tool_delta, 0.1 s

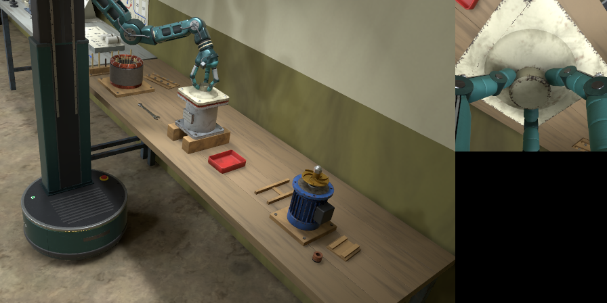R 0 727 1742, 0 100 -1, -79 1 62, 39, tips 0 -28 151, 23 13 152, -25 15 151. Base. Camera 986, 7 51 86, 99 -13 0

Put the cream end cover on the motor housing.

R501502500500500500485t500535481i460478469m541476470
